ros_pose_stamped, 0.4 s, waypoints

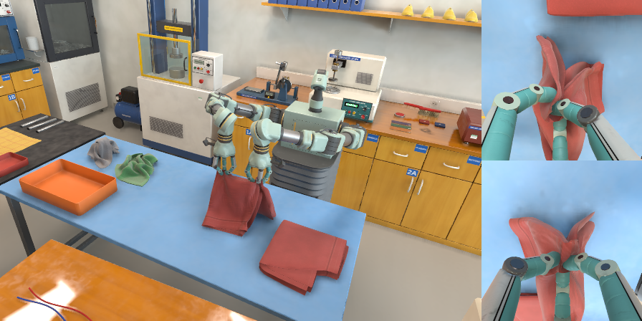R 562 -227 197, 1 -1 -100, -87 49 -1, 4, tips 0 -9 145, 4 7 143, -10 8 142. L 562 -65 195, -1 0 -100, 86 51 0, 17, tips 0 -12 140, 16 -6 142, -16 -12 142. Base. Camera 1620 341 940, -79 -37 -50, -45 89 5
right_pose: {position: {x: 0.5617, y: -0.2270, z: 0.1966}, orientation: {x: -0.503, y: 0.864, z: -0.004, w: 0.001}}
right_gripper: {position: 0.0045}
right_thumb: {thumb_x: 0.0000, thumb_y: -0.0094, thumb_z: 0.1451}
right_index: {index_x: 0.0041, index_y: 0.0075, index_z: 0.1427}
right_middle: {middle_x: -0.0103, middle_y: 0.0076, middle_z: 0.1420}
left_pose: {position: {x: 0.5619, y: -0.0650, z: 0.1951}, orientation: {x: -0.494, y: -0.869, z: 0.000, w: 0.003}}
left_gripper: {position: 0.0169}
left_thumb: {thumb_x: 0.0000, thumb_y: -0.0118, thumb_z: 0.1398}
left_index: {index_x: 0.0162, index_y: -0.0060, index_z: 0.1422}
left_middle: {middle_x: -0.0162, middle_y: -0.0124, middle_z: 0.1423}
base: {forward: 0.0000, left: 0.0000, turn_left: 0.000}

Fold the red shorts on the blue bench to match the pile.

right_pose: {position: {x: 0.5453, y: -0.2259, z: 0.2227}, orientation: {x: -0.503, y: 0.864, z: -0.005, w: 0.003}}
right_gripper: {position: 0.0285}
right_thumb: {thumb_x: 0.0000, thumb_y: 0.0195, thumb_z: 0.1236}
right_index: {index_x: -0.0243, index_y: -0.0142, index_z: 0.1141}
right_middle: {middle_x: 0.0174, middle_y: -0.0099, middle_z: 0.1186}
left_pose: {position: {x: 0.5458, y: -0.0637, z: 0.2222}, orientation: {x: -0.494, y: -0.869, z: -0.001, w: 0.001}}
left_gripper: {position: 0.0209}
left_thumb: {thumb_x: 0.0000, thumb_y: -0.0287, thumb_z: 0.1232}
left_index: {index_x: -0.0128, index_y: 0.0071, index_z: 0.1209}
left_middle: {middle_x: 0.0108, middle_y: 0.0057, middle_z: 0.1222}
base: {forward: 0.0001, left: 0.0000, turn_left: 0.000}
